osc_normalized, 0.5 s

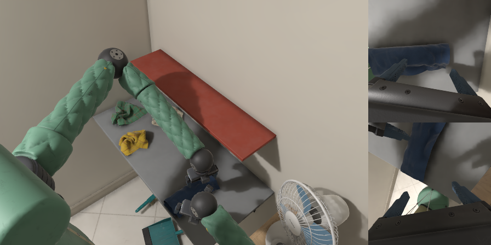R 519 71 105, 0 34 -94, 66 -71 -25, 108. L 656 178 98, 17 14 -98, 96 -25 13, 108. Base. Camera 208 -330 1164, 39 57 -72, 82 -57 0

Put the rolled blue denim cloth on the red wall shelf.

[-0.020, 0.144, -0.010, -0.153, 0.088, -0.255, -0.96, 0.089, 0.033, -0.027, 0.000, 0.011, -0.532, -0.97, 0.000, 0.000, 0.000]
